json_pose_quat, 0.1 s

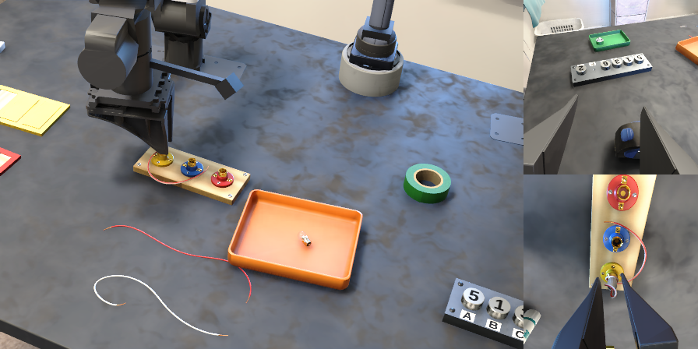R 311 -239 44, 0 0 -100, 99 16 0, 25. L 297 334 105, 83 -37 -42, -48 -86 -19, 75. Camera 1079 53 705, -74 -15 -66, -25 97 6
{"right": {"position": [0.311, -0.239, 0.044], "rotation": [0.001, 0.649, 0.761, -0.002], "gripper": 0.025}, "left": {"position": [0.297, 0.334, 0.105], "rotation": [0.057, 0.801, -0.262, 0.536], "gripper": 0.075}}

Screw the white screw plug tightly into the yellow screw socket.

{"right": {"position": [0.310, -0.242, 0.044], "rotation": [0.002, 0.487, 0.873, -0.003]}, "left": {"rotation": [0.057, 0.801, -0.261, 0.536]}}
